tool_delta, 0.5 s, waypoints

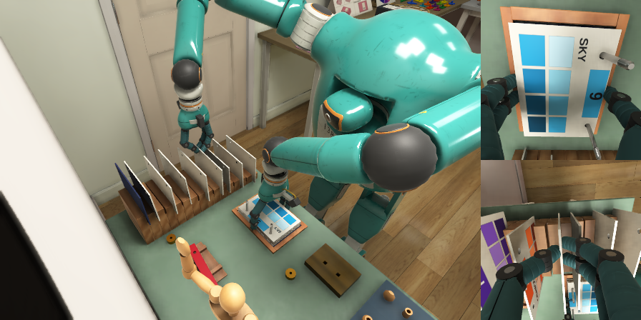R -133 568 666, 1 100 0, 79 -1 62, 0, tips 0 -7 144, 12 7 145, -12 7 146. L 76 685 510, -3 100 -1, -78 -3 -62, 101, tips 0 61 146, 12 -57 147, -12 -57 147. Base. Camera 1472, -1 68 73, 100 1 0

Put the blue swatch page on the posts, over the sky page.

R500500491t500523486i500482491m500480490 L501500502500500500501t500501500i500499500m500499500 B500500500
